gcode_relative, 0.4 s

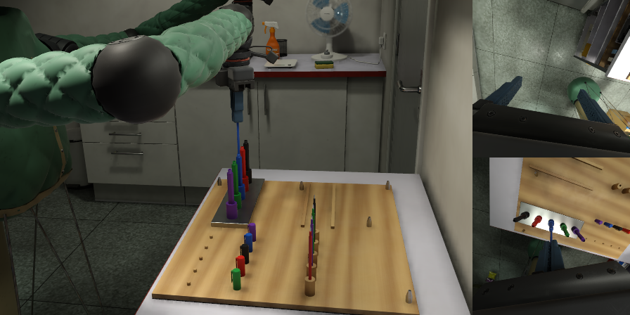R 621 75 232, -1 0 -100, 49 -87 0, 3. L 537 692 320, 0 0 -100, 0 -100 0, 110. Base. Camera 842 -1095 555, -18 92 -34, 98 18 -4

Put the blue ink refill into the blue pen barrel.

T1 G91 G1 X-0.3 Y-0.2 Z-59.7 A-0.2 B0.1 C0.0 S0.0
T2 G91 G1 X0.5 Y-0.1 Z-0.2
